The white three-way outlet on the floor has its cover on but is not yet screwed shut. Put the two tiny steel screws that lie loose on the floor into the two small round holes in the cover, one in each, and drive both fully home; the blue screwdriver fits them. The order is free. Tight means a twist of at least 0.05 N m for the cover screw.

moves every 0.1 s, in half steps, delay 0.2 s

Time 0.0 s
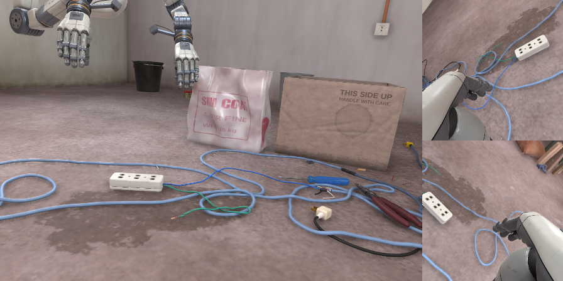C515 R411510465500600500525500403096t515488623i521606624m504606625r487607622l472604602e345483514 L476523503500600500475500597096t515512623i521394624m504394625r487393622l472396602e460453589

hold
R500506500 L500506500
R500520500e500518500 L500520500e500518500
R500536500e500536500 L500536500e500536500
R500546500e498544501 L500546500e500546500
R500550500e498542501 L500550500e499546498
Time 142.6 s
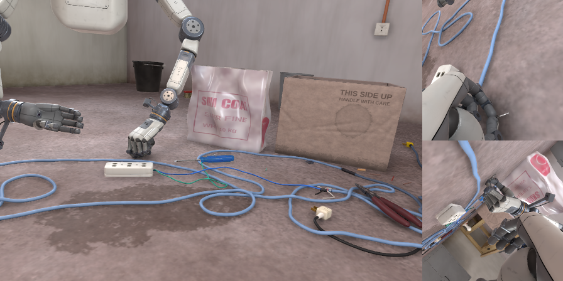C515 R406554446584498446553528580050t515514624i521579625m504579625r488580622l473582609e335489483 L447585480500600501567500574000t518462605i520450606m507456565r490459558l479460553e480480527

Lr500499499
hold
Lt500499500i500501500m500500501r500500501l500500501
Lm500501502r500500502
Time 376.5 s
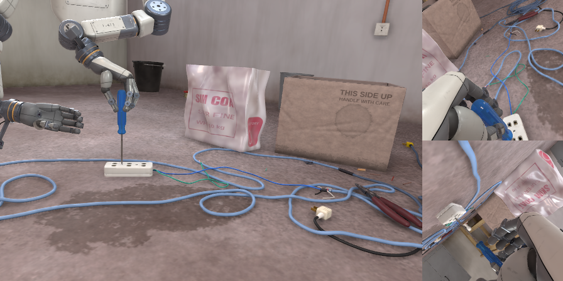C515 R406554446584498446553528580050t515514624i521579625m504579625r488580622l473582609e336488483 L443537444516596477404510475010t515466623i521443626m504439624r487448622l472445609e457474491

L504504503501606502500e596454534
L502504504503608501500
L502504504503608501500e583438543
L502504504500606500500
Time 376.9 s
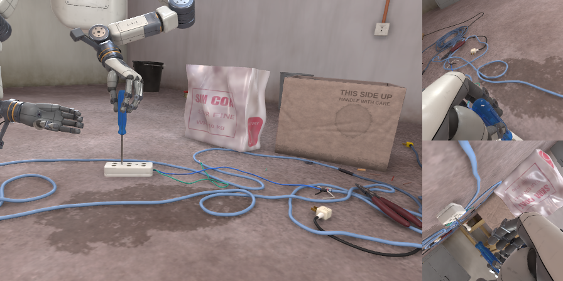C515 R406554446584497446553528580050t515514624i521579625m504579625r488580622l473582609e335489483 L443537443496596472412510547010t517466623i521443626m504439624r487448622l472445609e475468497

L503504501501604502500e558440539
L503504501501604502500
L503504501500602500500e524452510
L500504500500604500500
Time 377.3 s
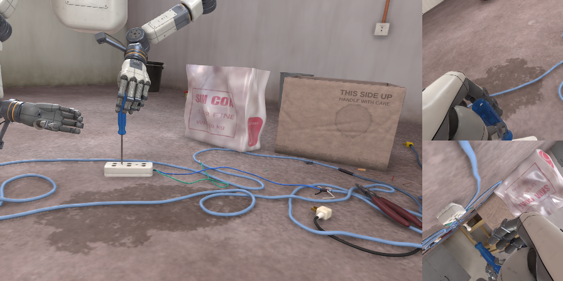C515 R406554446584497446553528580050t515514624i521579625m504579625r488580622l473582609e336489483 L443537443478596483470510595010t517466623i521443626m504439624r487448622l472445609e490455506

L500504500500602500500
L502504499500604500500
L502504499500604500500
L500504500500596500500
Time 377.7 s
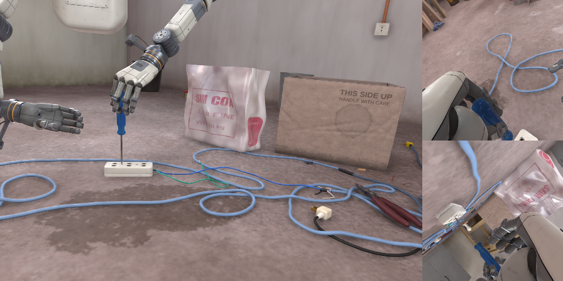C515 R406554446584498446553528580050t515514624i521579625m504579625r488580622l473582609e336488483 L442537443473596502544510589010t517466623i521443626m504439624r487448622l472445609e492447505

L498504501500586500500
L498504501502576499500
L498498501502552499500
L501490502
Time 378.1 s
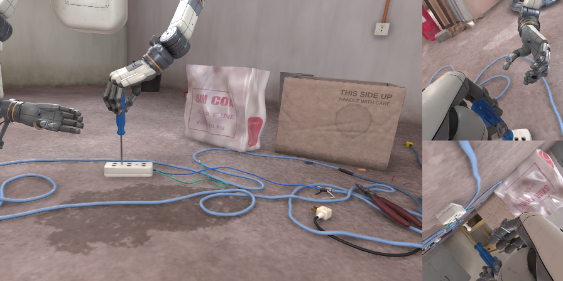C515 R406554446584498446553528580050t515514624i521579625m504579625r488580622l473582609e336488483 L442537444480596519590510542010t517466623i521443626m504439624r487448622l472445609e482451493

L501488502500478500500
L501492502500440500500
L500496504498420501500
L501498506499410498500t501471486
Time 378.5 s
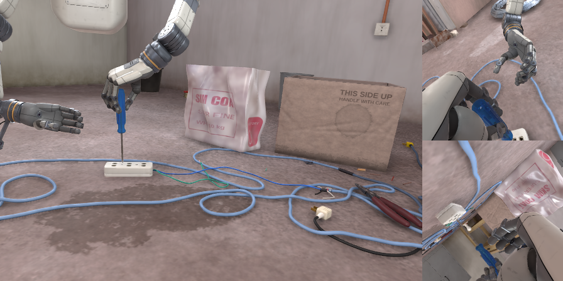C515 R406554446584498446553528580050t515514624i521579625m504579625r488580622l473582609e336488483 L443535444481596520591509540010t517466623i521443626m504439624r487448622l472445609e479451490

L502498504499408498500
L501498502498404501500
L498498501498404501500
L499498503500404500500e506528524
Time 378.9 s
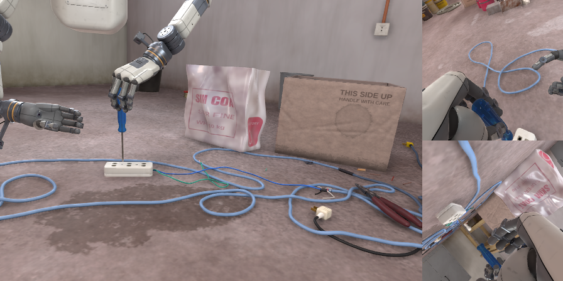C515 R406554446584498445553528580050t515514624i521579625m504579625r488580622l473582609e336488483 L443535444473596503546510588010t516466623i521443626m504439624r487448622l472445609e492445503

L501500506501400497500
L504502507503400496500
L501500502501402497500
L500502500499398498500e440562458
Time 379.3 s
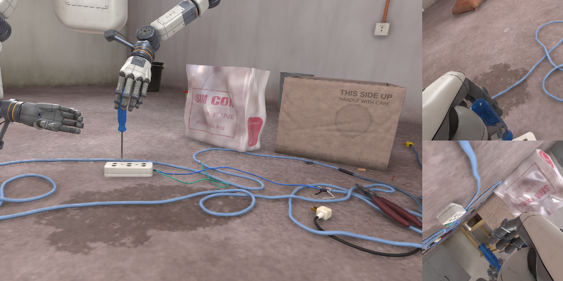C515 R406554446584497446553528580050t515514624i521579625m504579625r488580622l473582609e335489483 L443535445478596485475509596010t516466623i521443626m504439624r487448622l472445609e493450508

L499502498499396498500t500471487
L498502496499396498500e415560453
L496502497499394498500
L498500496499396498500
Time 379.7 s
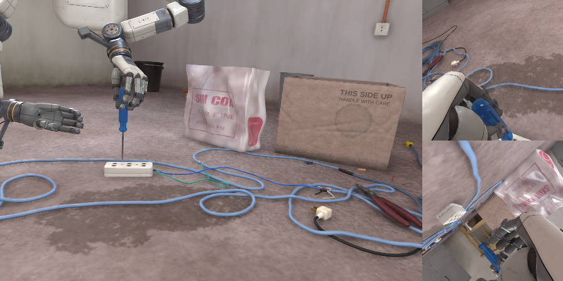C515 R406554446584498445553528580050t515514624i521579625m504579625r488580622l473582609e336489483 L443535445494596474415509552010t516466623i521443626m504439624r487448622l472445609e482463501

L498502496501396497500e403534464
L497502499501422497500
L498500501500466500500
hold
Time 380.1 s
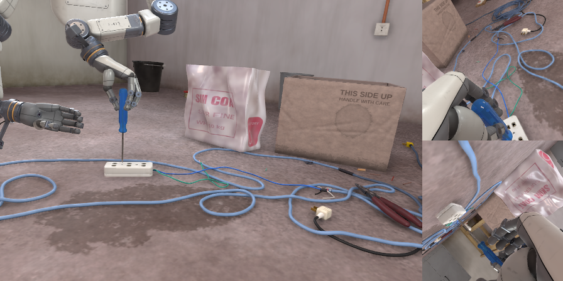C515 R406554446584498446553528580050t515514624i521579625m504579625r488580622l473582609e335489483 L443536445515596478403510478010t515466623i521443626m504439624r487448622l472445609e462474493

hold
L499500494
L499502489
hold
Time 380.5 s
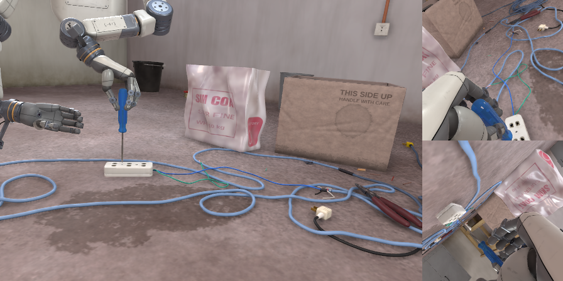C515 R406554446584498446553528580050t515514624i521579625m504579625r488580622l473582609e335489483 L443536445516596479405509470010t515466623i521443626m504439624r487448622l472445609e458474492

L499502498
L500506500
L500508500500506500500
L502506499500544500500
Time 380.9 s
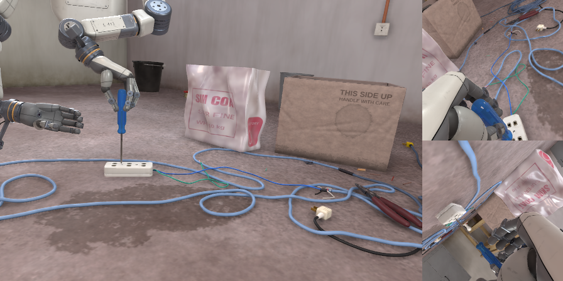C515 R406554446584498446553528580050t515514624i521579625m504579625r488580622l473582609e335489483 L443536444516596479405509471010t515466623i521443626m504439624r487448622l472445609e457474491

L502504499500584500500e574478523
L501504502500604500500
L500504504500606500500e593456533
L500504504502608499500
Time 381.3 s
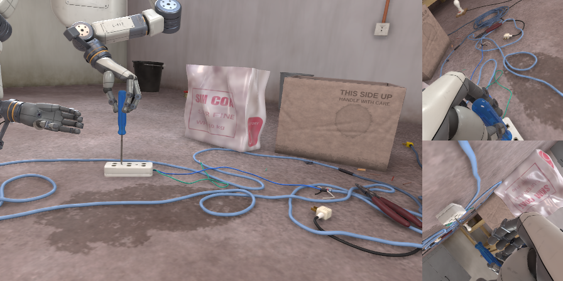C515 R406554446584498445553528580050t515514624i521579625m504579625r488580622l473582609e336489483 L443537443507596474401510511010t515466623i521443626m504439624r487448622l472445609e465472494

L500504504503610501500e585440542
L500504504501608502500
L500504504500606500500e558438539
L500504504500606500500
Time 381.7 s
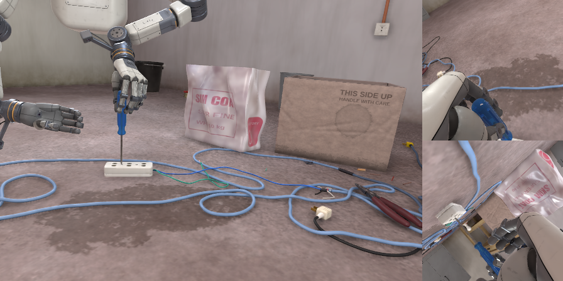C515 R406554446584497446553528580050t515514624i521579625m504579625r488580622l473582609e335489483 L442537443486596477438510578010t515466623i521443626m504439624r487448622l472445609e484461501

L499504503500604500500
L501504502500604500500
L501504502500604500500
L502504504500602500500
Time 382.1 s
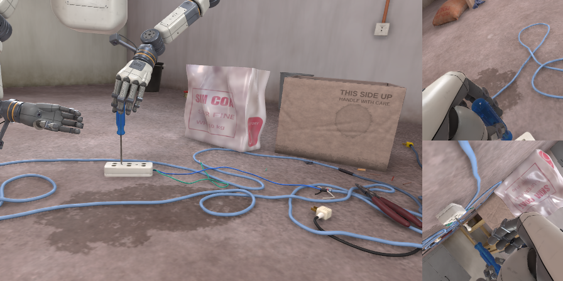C515 R406554446584498445553528580050t515514624i521579625m504579625r488580622l473582609e336489483 L442537443474596493510510599010t516466623i521443626m504439624r487448622l472445609e493450507

L502504504500604500500e462516452
L501504502500598500500
L501506502502590499500
L501504502502576499500
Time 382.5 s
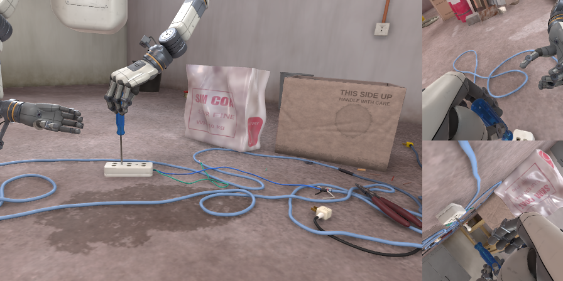C515 R406554446584498446553528580050t515514624i521579625m504579625r488580622l473582609e336488483 L442537444476596512575510565010t516466623i521443626m504439624r487448622l472445609e488447499

L499496503500544500500
L499488503500508500500
L501488502500462500500
L503496501500424500500
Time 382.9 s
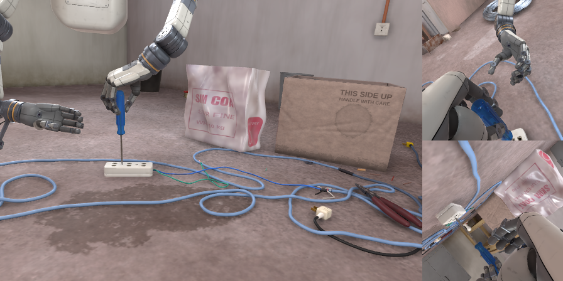C515 R406554446584498446553528580050t515514624i521579625m504579625r488580622l473582609e336488483 L442536445484596521596510528010t515466623i521443626m504439624r487448622l472445609e476453489

L504498503501406502500
L501496502501402502500
L501496502500400500500
L498498501499402498500
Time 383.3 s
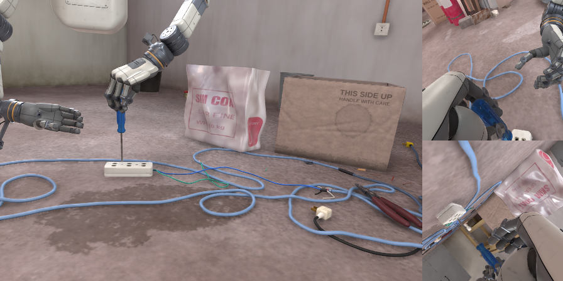C515 R406554446584497445553528580050t515514624i521579625m504579625r488580622l473582609e336488483 L442535444475596510567510574010t515466623i521443626m504439624r487448622l472445609e488447499

L500498500497402499500e510522526
L502500504499402498500
L505502504502400499500
L501500502501400497500
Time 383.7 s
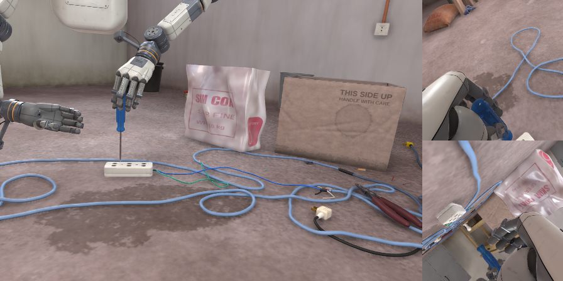C515 R406554446584498446553528580050t515514624i521579625m504579625r488580622l473582609e336489483 L442535444474596490499510599010t515466623i521443626m504439624r487448622l472445609e494446507

L500502500501400497500e444560460
L499502498499398498500
L499502498499396498500e417562452
L499502498499394498500
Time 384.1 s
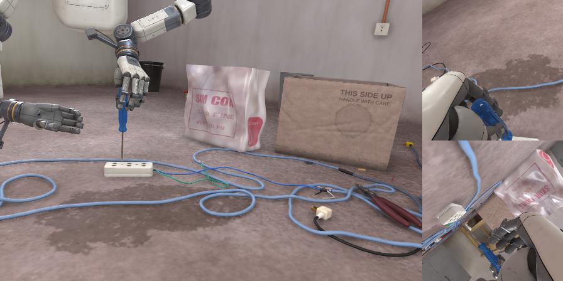C515 R405554446584498445553528580050t515514624i521579625m504579625r488580622l473582609e336489483 L443535444488596476431509572010t515466623i521443626m504439624r487448622l472445609e487459504

L498500496499392498500e403550460
L498502496499394498500
L499502498501412497500
L498502501502452499500
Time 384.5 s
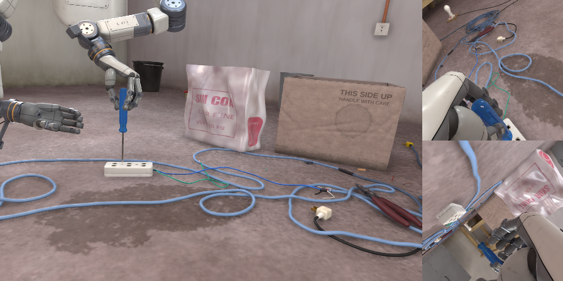C515 R406554446584498445553528580050t515514624i521579625m504579625r488580622l473582609e336489483 L443535444509596474400509501010t515466623i521443626m504439624r487448622l472445609e468471495

L500500500500486500500
hold
hold
L498500496
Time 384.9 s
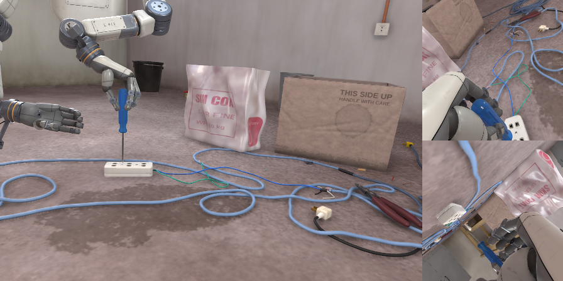C515 R406554446584498445553528580050t515514624i521579625m504579625r488580622l473582609e336489483 L444536445517596479405510470010t515466623i521443626m504439624r487448622l472445609e457474492

L494502494
hold
L499502498
L500506500
L500508500500508500500
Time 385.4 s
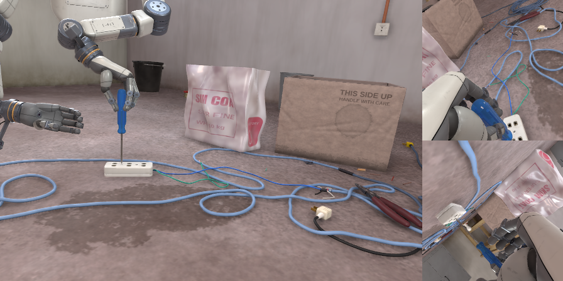C515 R406554446584498446553528580050t515514624i521579625m504579625r488580622l473582609e336489483 L443536444517596479405510470010t515466623i521443626m504439624r487448622l472445609e456475491

L502506499500544500500e541488507
L502504499500584500500
L502504504501604502500
L500504504501606502500e594456535
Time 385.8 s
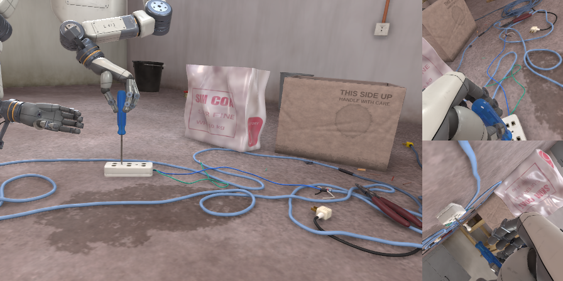C515 R406554446584497446553528580050t515514624i521579625m504579625r488580622l473582609e336489483 L443537443514596476402510483010t515466623i521443626m504439624r487448622l472445609e459474492

L500504504500608500500
L500506504502608499500e582440542
L502504504503610501500
L502504504501608502500e561438540
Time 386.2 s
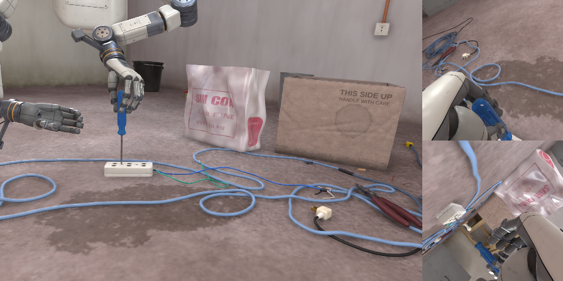C515 R406554446584498445553528580050t515514624i521579625m504579625r488580622l473582609e336489483 L443537443494596473418510556010t515466623i521443626m504439624r487448622l472445609e479465499

L502506504500604500500
L502506504500604500500
L501504502500602500500
L503504501500602500500
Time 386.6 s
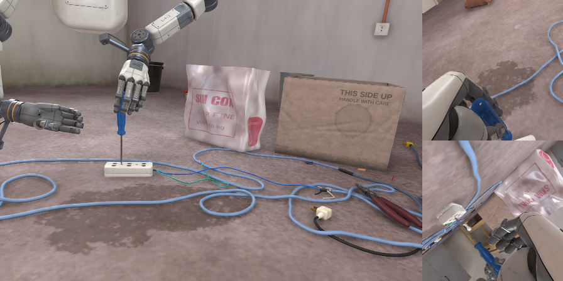C515 R406554446584497445553528580050t515514624i521579625m504579625r488580622l473582609e336489483 L442537443477596486483510598010t515466623i521443626m504439624r487448622l472445609e492452507

L501506502500602500500
L502506504500604500500e462520457
L502504504500596500500
L501506502502588499500
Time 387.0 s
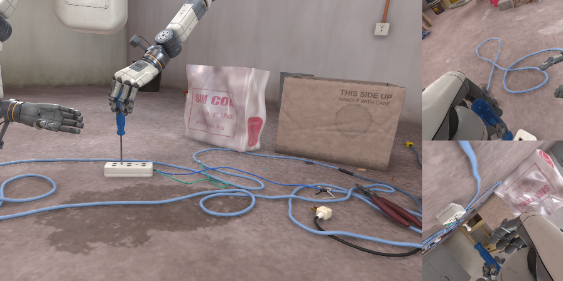C515 R406554446584498446553528580050t515514624i521579625m504579625r488580622l473582609e336489483 L442537443473596505554510583010t515466623i521443626m504439624r487448622l472445609e491447502

L500504500502576499500
L499496503500548500500
L499488503500512500500
L501488502500466500500
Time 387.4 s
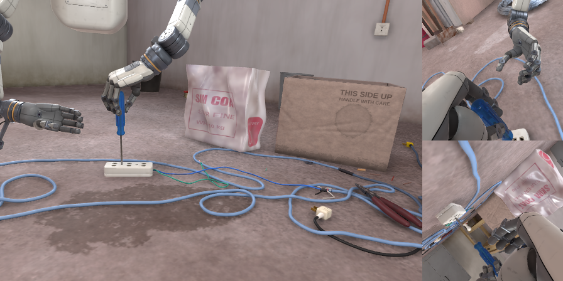C515 R406554446584498446553528580050t515514624i521579625m504579625r488580622l473582609e336488483 L442537444482596521593510534010t515466623i521443626m504439624r487448622l472445609e478453491

L503494501500430500500
L502498504500412500500
L502498504500406500500
L501496502500406500500
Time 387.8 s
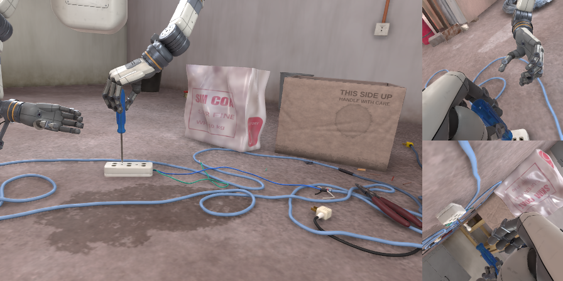C515 R406554446584498446553528580050t515514624i521579625m504579625r488580622l473582609e336488483 L442535444479596517585510551010t515466623i521443626m504439624r487448622l472445609e484450495

L498496501498406501500
L498498501498402501500e513506523
L502500504500402500500
L503502505501400497500
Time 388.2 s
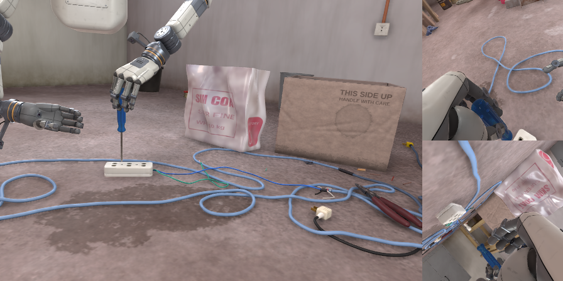C515 R406554446584498446553528580050t515514624i521579625m504579625r488580622l473582609e336488483 L442535444472596499532510594010t515466623i521443626m504439624r487448622l472445609e493444505

L501502502501400497500
L500502500501400497500e449558462
L502500499501398497500
L499500498499394498500e420560450
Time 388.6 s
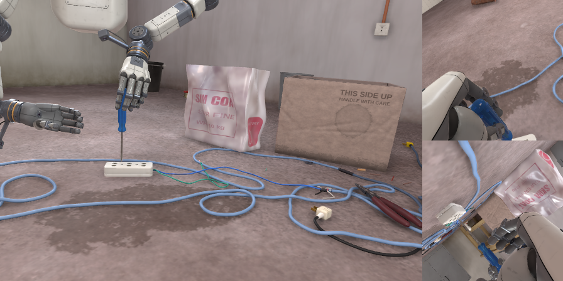C515 R406554446584498446553528580050t515514624i521579625m504579625r488580622l473582609e335489483 L442535444480596481459510591010t515466623i521443626m504439624r487448622l472445609e491454506

L499502498499394498500
L498502496499396498500
L498504496499396498500e406542465
L498502496499402498500t503471487
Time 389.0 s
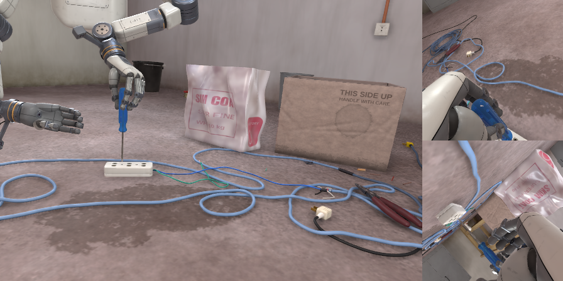C515 R406554446584498446553528580050t515514624i521579625m504579625r488580622l473582609e336488483 L443535444499596473407510535010t515466623i521443626m504439624r487448622l472445609e475466496

L497500499502436499500
hold
hold
hold
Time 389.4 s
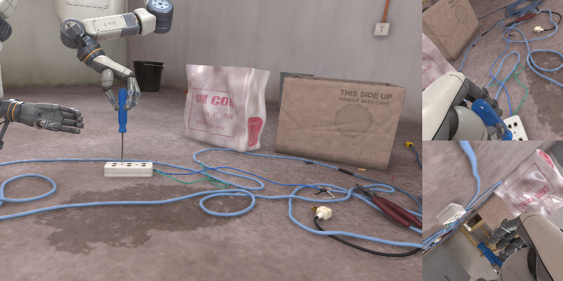C515 R406554446584498446553528580050t515514624i521579625m504579625r488580622l473582609e336489483 L443536445517596479405510471010t515466623i521443626m504439624r487448622l472445609e458473491

L500500496
L497502495
hold
L499502498
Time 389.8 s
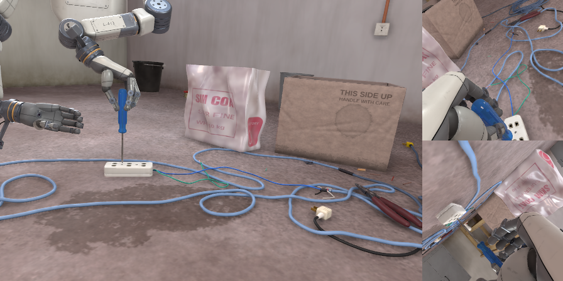C515 R406554446584498446553528580050t515514624i521579625m504579625r488580622l473582609e336489483 L443536444517596479405510470010t515466623i521443626m504439624r487448622l472445609e457473490

L500506500
L500510500500508500500
L502508499498544501500
L503504501498584501500e576478522
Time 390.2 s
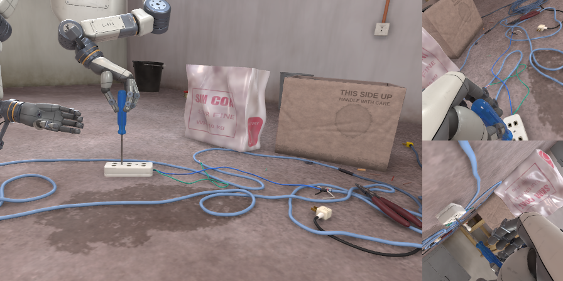C515 R406554446584498446553528580050t515514624i521579625m504579625r488580622l473582609e336489483 L443537444517596479405510471010t515466623i521443626m504439624r487448622l472445609e456473490

L502504504500602500500
L502506504502606499500e591454532
L502506504503606501500
L500506504503606501500e585440542
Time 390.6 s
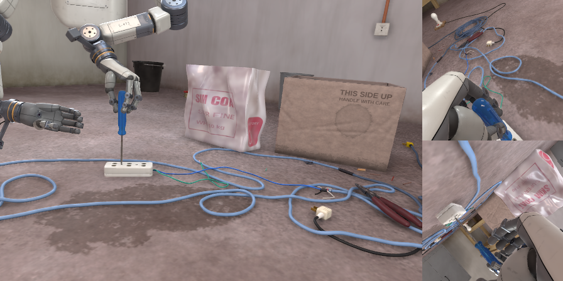C515 R406554446584498445553528580050t515514624i521579625m504579625r488580622l473582609e336489483 L443537443502596472405510530010t516466623i521443626m504439624r487448622l472445609e470469494

L500506504500608500500
L501506502500608500500e561438540
L501506502501606502500
L501504502501602502500
